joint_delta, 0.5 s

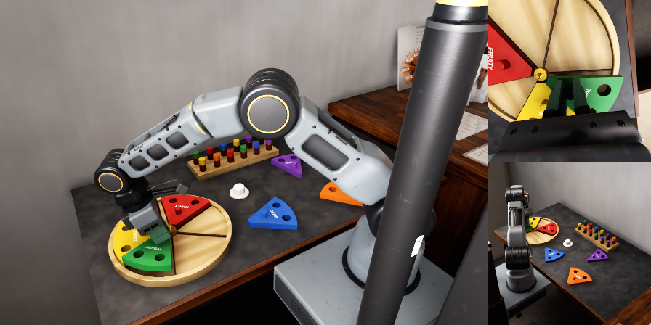R joints -53 43 79 -5 75 154, 363 383 69, -11 -29 -95, -98 16 6, 15. Torso joints 480. Base. Camera -251 493 621, 74 -41 -53, -50 -87 -3

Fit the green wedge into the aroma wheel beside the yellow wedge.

R502511507499481492485 B500500500
